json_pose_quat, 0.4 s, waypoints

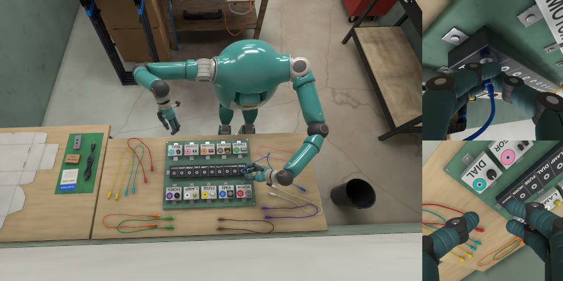R 331 -422 1053, 33 0 -94, 61 77 22, 28, tips 0 -23 145, 12 22 146, -12 22 146. L 524 -41 892, -32 -59 -74, 74 -64 19, 0, tips 0 7 144, 12 0 144, -12 -15 147. Base. Camera 766 -232 1951, -38 1 -93, 4 100 -1
{"right": {"position": [0.331, -0.422, 1.053], "rotation": [0.159, 0.337, 0.926, 0.059], "gripper": 0.028, "thumb": [0.000, -0.023, 0.145], "index": [0.012, 0.022, 0.146], "middle": [-0.012, 0.022, 0.146]}, "left": {"position": [0.524, -0.041, 0.892], "rotation": [0.227, 0.863, 0.356, -0.278], "gripper": 0.000, "thumb": [0.000, 0.007, 0.144], "index": [0.012, 0.000, 0.144], "middle": [-0.012, -0.015, 0.147]}, "base": [0.000, 0.000, 0.000]}

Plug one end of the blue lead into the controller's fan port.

{"right": {"thumb": [0.000, -0.024, 0.146], "index": [0.012, 0.022, 0.147], "middle": [-0.012, 0.022, 0.147]}, "left": {"position": [0.523, -0.043, 0.881], "rotation": [0.215, 0.870, 0.359, -0.261], "thumb": [0.000, -0.020, 0.126], "index": [0.012, 0.017, 0.134], "middle": [-0.012, 0.014, 0.133]}}
